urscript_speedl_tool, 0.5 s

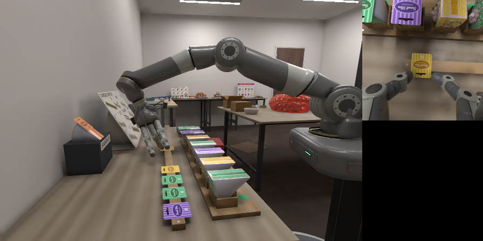R -94 243 754, 41 91 6, 13 0 -99, 37, tips 0 -31 176, 30 124 157, 0 29 178, -30 122 159. Base. Camera 1071, 0 19 98, 100 1 0

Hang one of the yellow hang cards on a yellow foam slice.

speedl(in_tool([-0.008, 0.000, 0.017, 0.00, 0.00, 0.00]), a=5)
rq_move(192)
set_thumb([0.000, 0.000, 0.000])
set_index([0.000, 0.000, 0.000])
set_middle([0.000, 0.000, 0.000])
set_ring([0.000, 0.000, 0.000])
set_base([0.000, 0.000, 0.000])
